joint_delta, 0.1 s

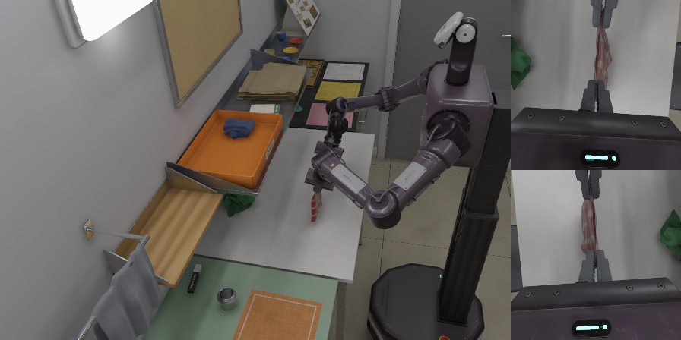R joints 45 29 -51 98 -73 -31 38, 503 -6 178, 24 44 -87, 96 0 27, 4. L joints 52 49 -62 104 -64 -15 36, 503 101 176, 23 -44 -87, -97 0 -26, 3. Torso joints 830. Base. Camera 258 1483 1324, 27 -76 -59, -96 -28 -8

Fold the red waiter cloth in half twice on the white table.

R529499477472507529503497 L514483498471484510499497 B500500500
